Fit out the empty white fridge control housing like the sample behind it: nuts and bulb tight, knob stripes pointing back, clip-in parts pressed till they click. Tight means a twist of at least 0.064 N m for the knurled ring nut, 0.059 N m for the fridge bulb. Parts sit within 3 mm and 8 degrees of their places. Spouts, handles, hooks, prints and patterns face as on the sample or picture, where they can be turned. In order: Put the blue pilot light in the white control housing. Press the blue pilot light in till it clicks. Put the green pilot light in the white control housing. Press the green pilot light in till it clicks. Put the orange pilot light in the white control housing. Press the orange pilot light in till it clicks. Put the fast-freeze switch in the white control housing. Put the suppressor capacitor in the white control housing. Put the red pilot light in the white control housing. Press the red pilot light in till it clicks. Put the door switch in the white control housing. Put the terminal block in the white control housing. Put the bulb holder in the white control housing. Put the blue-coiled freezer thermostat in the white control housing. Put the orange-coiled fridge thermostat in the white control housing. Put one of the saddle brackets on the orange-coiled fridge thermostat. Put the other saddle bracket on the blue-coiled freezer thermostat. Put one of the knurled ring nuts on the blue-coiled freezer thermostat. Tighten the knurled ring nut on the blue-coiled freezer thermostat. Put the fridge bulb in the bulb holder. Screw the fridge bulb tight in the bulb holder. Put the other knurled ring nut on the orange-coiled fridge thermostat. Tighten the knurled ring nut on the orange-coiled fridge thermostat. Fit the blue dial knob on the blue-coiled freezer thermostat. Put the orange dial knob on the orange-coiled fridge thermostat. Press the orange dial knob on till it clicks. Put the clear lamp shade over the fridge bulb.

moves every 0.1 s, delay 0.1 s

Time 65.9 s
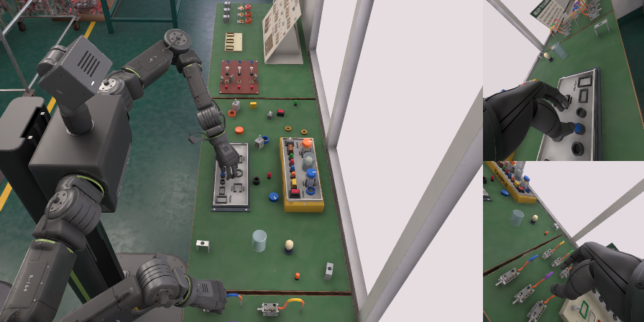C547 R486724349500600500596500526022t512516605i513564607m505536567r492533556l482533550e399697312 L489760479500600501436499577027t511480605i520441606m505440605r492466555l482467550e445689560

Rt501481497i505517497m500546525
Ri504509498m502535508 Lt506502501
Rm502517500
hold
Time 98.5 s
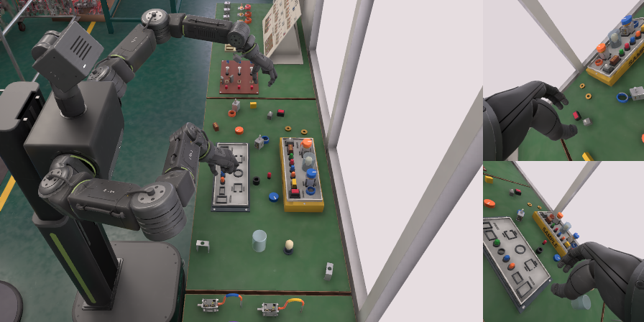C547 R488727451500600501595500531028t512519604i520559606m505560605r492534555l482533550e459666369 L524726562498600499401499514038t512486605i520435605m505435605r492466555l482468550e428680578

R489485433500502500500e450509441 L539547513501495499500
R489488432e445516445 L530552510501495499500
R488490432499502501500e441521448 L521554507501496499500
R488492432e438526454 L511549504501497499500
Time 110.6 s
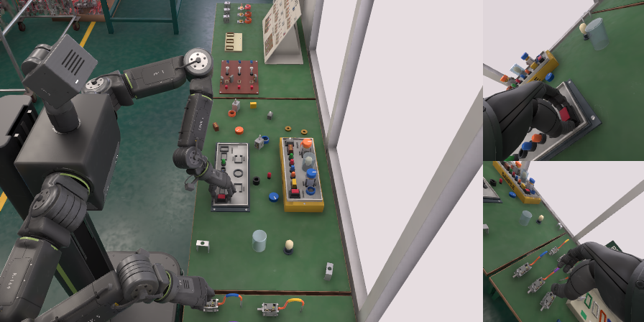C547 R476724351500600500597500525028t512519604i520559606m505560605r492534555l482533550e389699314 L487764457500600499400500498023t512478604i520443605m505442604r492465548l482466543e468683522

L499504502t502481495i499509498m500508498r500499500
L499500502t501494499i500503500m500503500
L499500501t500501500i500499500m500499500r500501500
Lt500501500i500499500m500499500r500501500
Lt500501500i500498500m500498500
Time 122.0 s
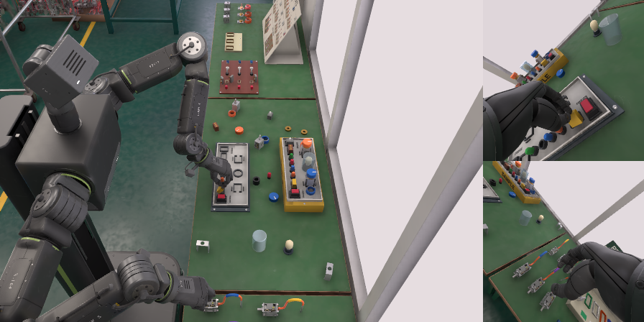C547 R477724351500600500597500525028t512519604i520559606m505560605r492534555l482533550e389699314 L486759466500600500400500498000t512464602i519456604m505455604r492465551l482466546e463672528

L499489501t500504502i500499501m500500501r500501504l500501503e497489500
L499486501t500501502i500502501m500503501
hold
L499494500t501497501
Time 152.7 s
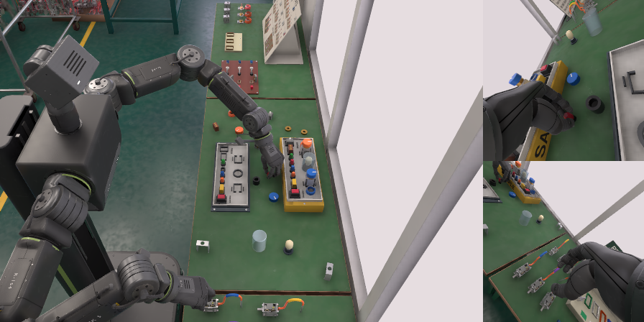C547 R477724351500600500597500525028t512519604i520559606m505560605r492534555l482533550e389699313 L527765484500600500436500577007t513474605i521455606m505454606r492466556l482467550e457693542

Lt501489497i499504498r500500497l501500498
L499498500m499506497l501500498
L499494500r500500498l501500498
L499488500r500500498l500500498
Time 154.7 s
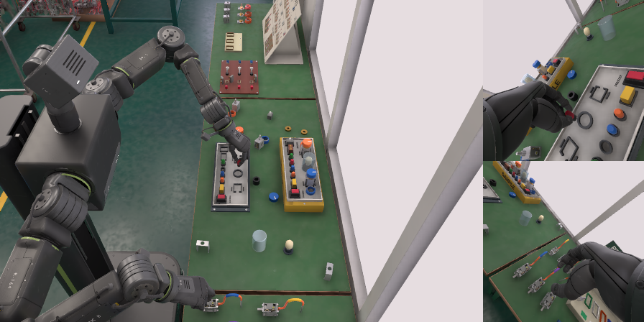C547 R476724351500600500597500525028t512519604i520559606m505560605r492534555l482533550e389699314 L498754489500600500407500536001t512469604i521452606m505459604r492464547l482465543e439685559

L474516505500487500500
L487513503i498510496
Lt502494498i499508497m501498501
Li498509497
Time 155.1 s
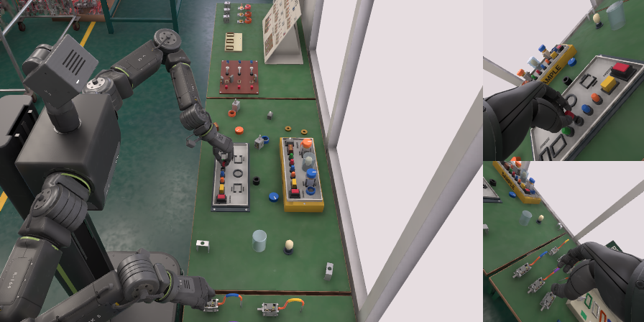C547 R477724351500600500597500525028t512519604i520559606m505560605r492534555l482533550e389699313 L487758490500600499402501517001t512469604i520451606m505459604r492464547l482465543e436690561

Li497511496
hold
L499500500
L499504500501500500500
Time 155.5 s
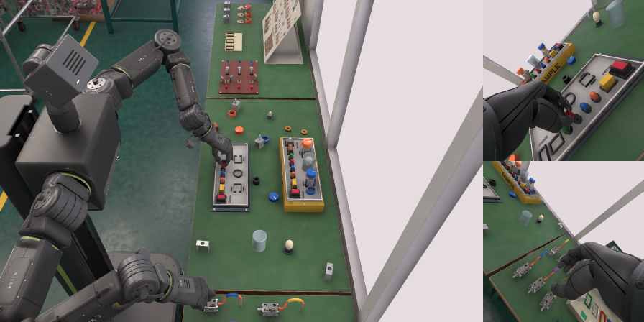C547 R477724351500600500597500525028t512519604i520559606m505560605r492534555l482533550e389699314 L486759490500600499401500517002t513470604i521451606m505459604r492464547l482465543e435690561

L499507501
L499509501m500497502
L498510501
L498509501
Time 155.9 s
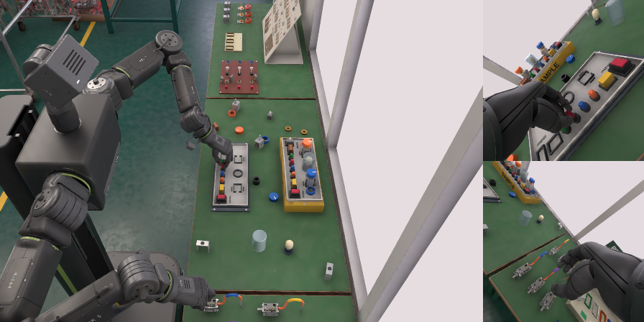C547 R477724351500600500597500525028t512519604i520559606m505560605r492534555l482533550e389699314 L486761490500600500401500517002t513470604i521452606m505459604r492464547l482465543e436691561

L499509501t502491497i497511496m500498501
L499508501t502489497m500499501
L499508501
L499507501
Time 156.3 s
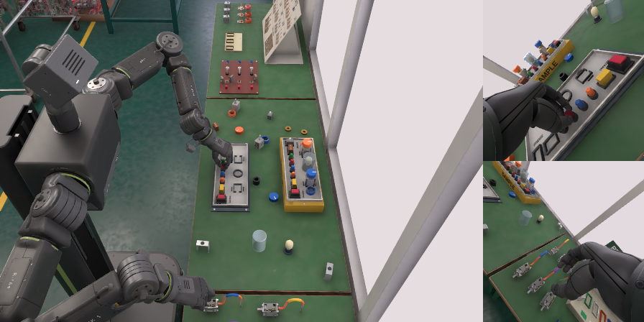C547 R476724351500600500597500525028t512519604i520559606m505560605r492534555l482533550e389699313 L486763490500600500401500517001t513469604i521452606m505459604r492464547l482465543e437692561

Lt502489496m501497502
hold
hold
L499503501t501494498i499505498m500498501
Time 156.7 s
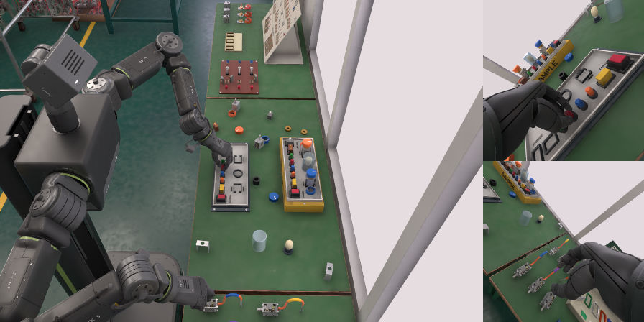C547 R476724351500600500597500525028t512519604i520559606m505560605r492534555l482533550e389699313 L486763490501600500401501517001t513470604i521452606m505460604r492464547l482465543e437692561

L499500501t500500501i500501500m499500500
Lt500501500i500499500m500499500
L500499501t500502500i499498500m500498500
L499494500t500502500i499498500m500496501
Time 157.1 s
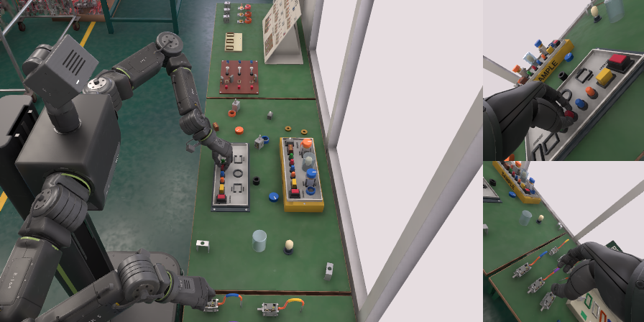C547 R477724351500600500597500525028t512519604i520559606m505560605r492534555l482533550e389699313 L486763490500600500401500517003t512471605i521451606m505460603r492464547l482465543e436692561

L499487500t500502500i500497500m500495501
L501485499t500508500i500492499m500484501r500500502l500500502
L504487498t500509500i500491499m501483501r500501503l500501503
L509492497t500506500m501487501r500502506l500502505
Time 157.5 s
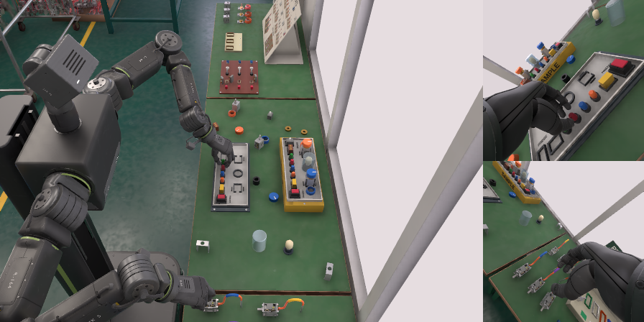C547 R477724351500600500597500525028t512519604i520559606m505560605r492534555l482533550e389699313 L487759490500600500401500517016t512476604i521445605m505450604r492464548l482465544e436691561

L513496496t500503500
L511500497r500500503l500500503e510496493
L507502498500500500500r500500502l501500501
L502504500r500500502l501500501
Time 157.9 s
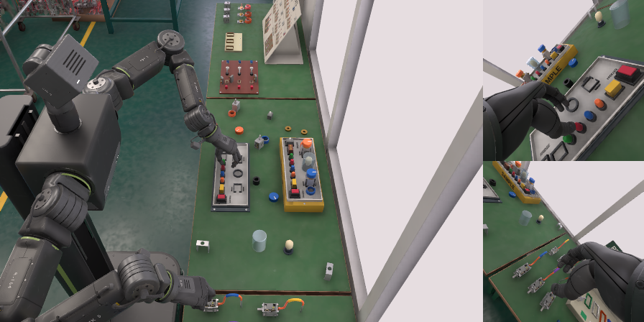C547 R477724351500600500597500525028t512519604i520559606m505560605r492534555l482533550e389699313 L491758489500600500401500517027t512481604i520440605m506441605r492466553l482467548e439689559

L500505501l500500501
L499507501l500500501
L498508501r500500501l500500501
L498510502
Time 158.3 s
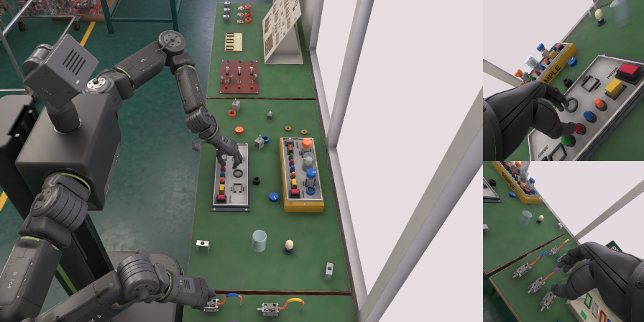C547 R476724351500600500597500525028t512519604i520559606m505560605r492534555l482533550e389699313 L491760489500600500401500517028t512481604i520440605m506441605r492466555l482467549e440690559

L498513502
hold
Lt502501501
Lt503503502
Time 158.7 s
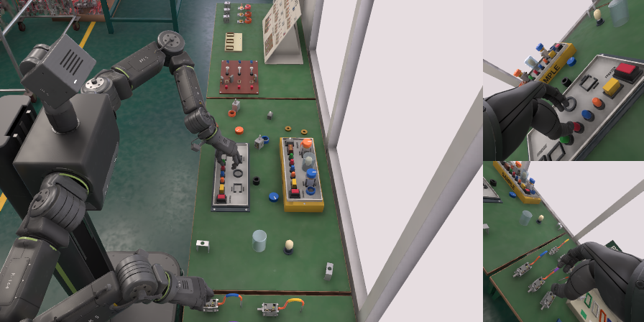C547 R476724351500600501597500525028t512519604i520559606m505560605r492534555l482533550e389699313 L490760489499600500402499517026t511479603i520440605m506441605r492466555l482467550e440690559

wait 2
L502504502t504504502
L504495503
L506484506t504505502
L507475512500501499500
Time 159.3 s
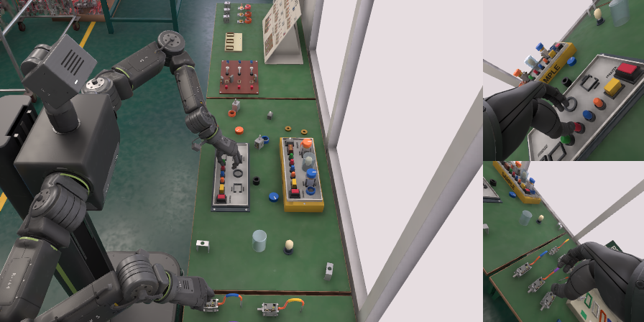C547 R476724351500600500597500525028t512519604i520559606m505560605r492534555l482533550e389699313 L491760489499600500402499517028t513481605i520440605m506441605r492466555l482467550e440690559

L512473527500502499500t499499500
L519478542500503499500e472490515
L526486553500504499500t498497499
L530493557500504500500
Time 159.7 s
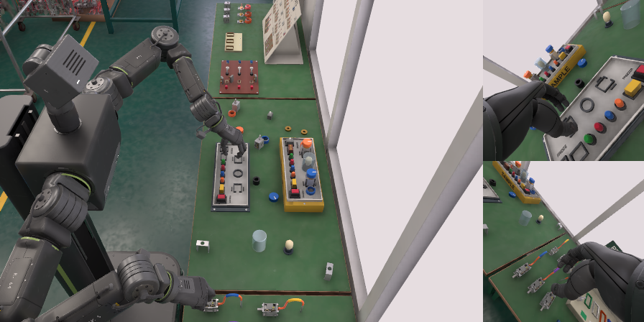C547 R476724351500600501597500525028t512519604i520559606m505560605r492534555l482533550e389699313 L496752497499600501402499519029t514483605i520440605m506441605r492466555l482467550e433687563

L531497558500505500500
L530499558500505500500
L529499559500505499500
L529499558500505499500
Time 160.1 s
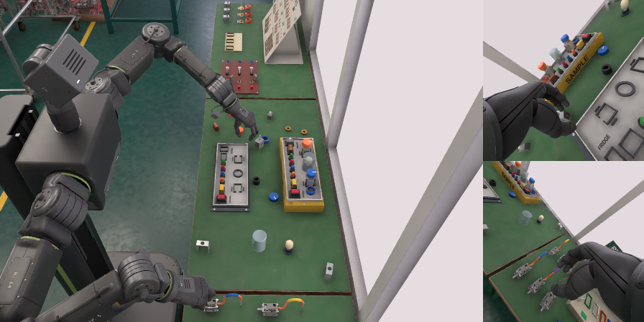C547 R477724351500600500597500525028t512519604i520559606m505560605r492534555l482533550e389699313 L507750518499600500403499525027t513481605i520440605m506441605r492466555l482467550e426687566

L529499558501505499500
L530500558501505499500e511501495
L530501557501505499500e518502492
L529503557501505499500e524504489
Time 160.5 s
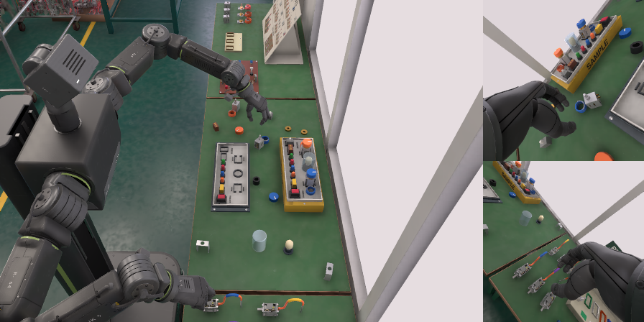C547 R477724351500600500597500525028t512519604i520559606m505560605r492534555l482533550e389699313 L517750539499600500405499531027t513481605i520440605m506441605r492466555l482467550e427687566

L528507554501505499500
L525511549501504499500
L519517536
L512519523501502500500
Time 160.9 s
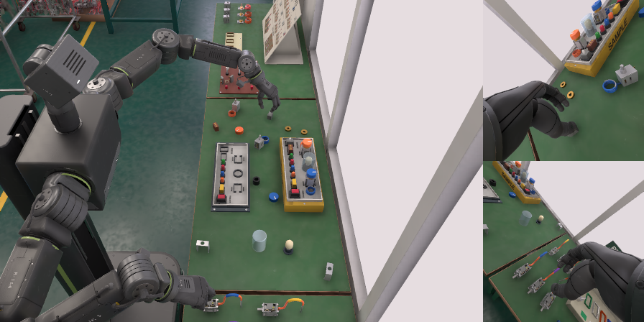C547 R477724351500600500597500525028t512519604i520559606m505560605r492534555l482533550e389699313 L528752558499600500407500536027t513481605i520440605m506441605r492466555l482467550e436690561

L505515511
hold
hold
hold
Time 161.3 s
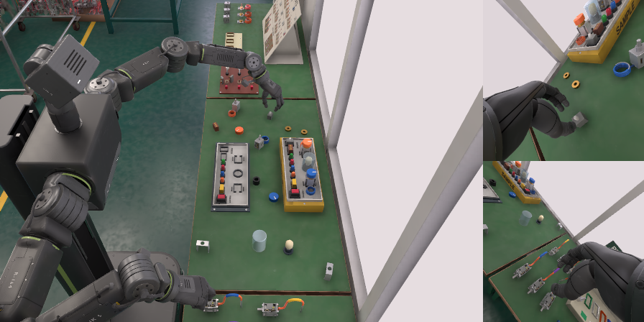C547 R477724352500600500597500525028t512519604i520559606m505560605r492534555l482533550e389699313 L531757565499600500407499538027t513481605i520440605m506441605r492466555l482467550e441695558

hold
hold
hold
L499499498
hold
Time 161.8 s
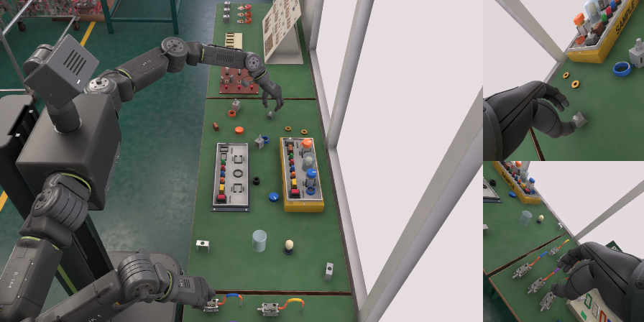C547 R477724351500600500597500525028t512519604i520559606m505560605r492534555l482533550e389699313 L531757565499600501407499538027t513481605i520440605m506441605r492466555l482467550e441695558

hold
hold
L498505499499498499500t500502500i499499500m500498500
L497511498499497499500
L497517498
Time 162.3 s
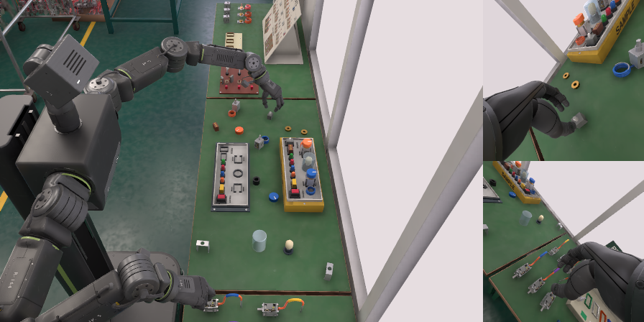C547 R477724351500600500597500525028t512519604i520559606m505560605r492534555l482533550e389699313 L531758564500600500407500537028t513481605i520440605m506440605r492466555l482467550e441695558

L498519499
L499516500500499500500
L499512500
hold
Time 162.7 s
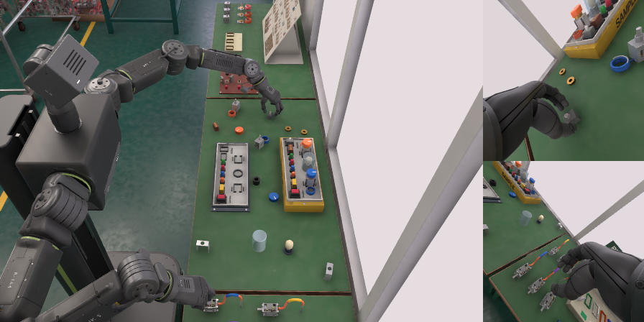C547 R477724351500600500597500525028t512519604i520559606m505560605r492534555l482533550e389699313 L531764564500600500406500535031t513482605i519439605m506439605r492466555l482467550e441698557

hold
hold
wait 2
Lt500495500i500504500m500505500
hold
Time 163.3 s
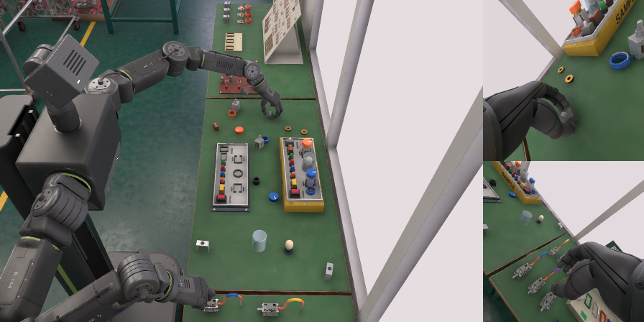C547 R477724351500600500597500525028t512519604i520559606m505560605r492534555l482533550e389699313 L531766564500600500406500535031t513482605i519439605m506439605r492466555l482467550e441699557

Lt500495500m500505500
Lt500495500i500504500m500505500
Lm500505500
Lt500496500i500504500m500505500
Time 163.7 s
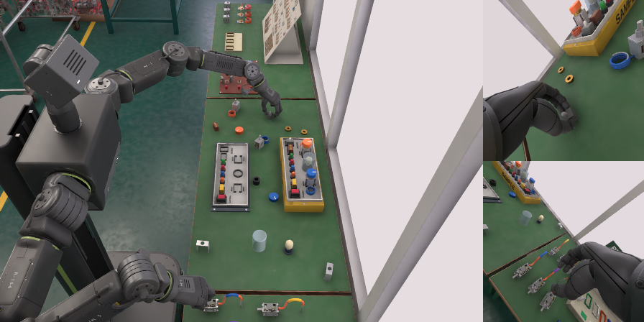C547 R477724351500600500597500525028t512519604i520559606m505560605r492534555l482533550e389699313 L531766564500600500406500535018t513476605i519444605m506445605r492466555l482467550e441699557

Lt500496500i500504500m500505500
Lt499500500i500504500m499500500
Lt499499499i501500500m500501499
Lt500489497i500503499m500505498r500500499
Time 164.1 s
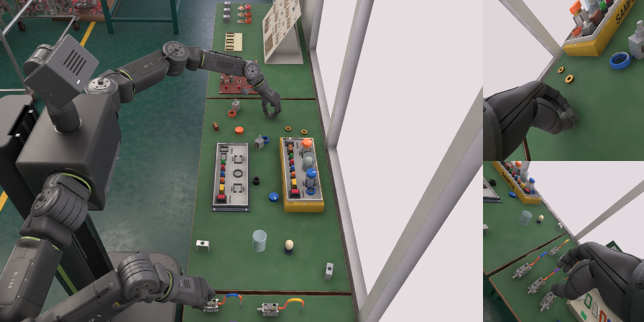C547 R477724351500600500597500525028t512519604i520559606m505560605r492534555l482533550e389699313 L531766564500600500406500535015t513475605i520448605m505448606r492466555l482467550e441699557

Lt502480493i499506498m500510496r500500497l500500498
Lt503475490i498510496m499512494l501500498
L499498499m499512494
L499494499t503478491i498511496m499513494r500500498l501499498
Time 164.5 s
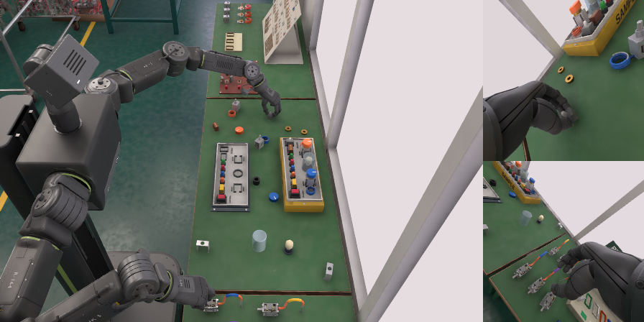C547 R477724351500600500597500525028t512519604i520559606m505560605r492534555l482533550e389699313 L531766564500600500406500535012t513472604i520448605m506448605r492466553l482467548e441699557

L499488500r500500498l500500498
L498481500r500500498l500500498
L498481499
L499487499r500500498l500500498
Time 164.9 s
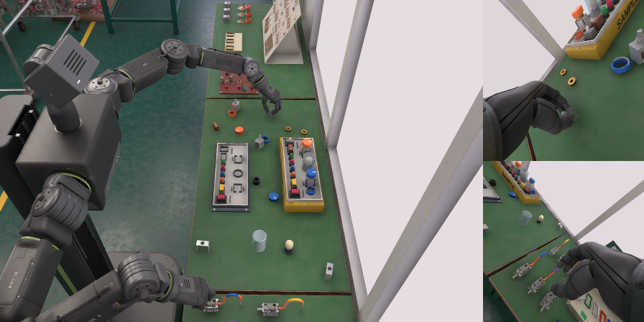C547 R477724352500600500597500525028t512519604i520559606m505560605r492534555l482533550e389699313 L531761564500600500406500535012t514473604i519448605m506449605r492466551l482467546e440697558

hold
L499498500
Lt501478491r500499498l500499499
hold
hold
